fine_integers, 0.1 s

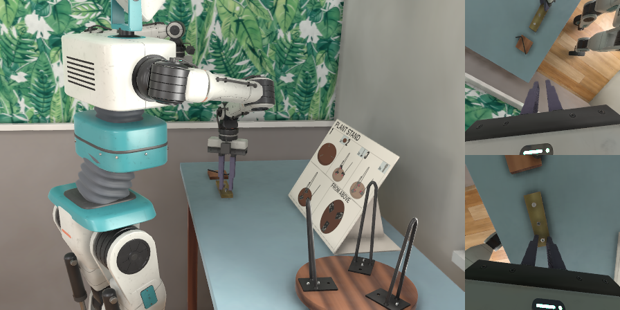R 447 22 34, -5 -4 -100, 64 -77 0, 22. L 440 319 281, 0 0 -100, -98 -20 0, 18. Base. Camera -637 -1308 666, 61 74 -29, 77 -63 3
44736,2184,3418,29333,10516,-1012,2159,44002,31945,28051,24365,-19799,-12,1818,0,0,0

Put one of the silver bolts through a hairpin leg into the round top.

44731,2178,3196,29334,10519,-983,2159,44009,31957,28074,24364,-19801,-11,1818,8,4,2
